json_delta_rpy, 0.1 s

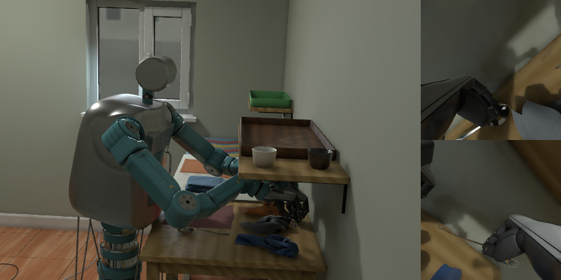R 653 -71 91, 44 1 -90, 90 3 44, 0, tips 16 42 124, 21 48 125, 5 48 124. L 662 146 21, 5 1 -100, -99 -16 -5, 1, tips 16 -37 122, 21 -52 124, 4 -54 124. Base. Camera 648 -1768 710, -17 96 -21, 98 18 4

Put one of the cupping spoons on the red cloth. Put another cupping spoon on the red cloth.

{"left": {"position": {"x": 0.1, "y": 0.0, "z": 4.1}, "rotation": {"roll": 0.0, "pitch": -0.2, "yaw": 0.0}, "grip": 0.00, "middle": {"middle_x": -0.2, "middle_y": 1.0, "middle_z": -0.3}}}
